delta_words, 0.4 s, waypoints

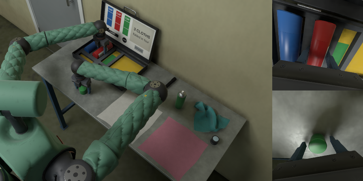R -293 1295 999, 0 100 0, 91 0 -42, 80. L -199 1277 1341, 0 100 0, 77 0 -64, 51. Base. Camera 1317, 3 79 61, 100 -3 0

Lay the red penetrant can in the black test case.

R down 1 cw 1 close 7 L right 0 cw 1 open 15 B500500501
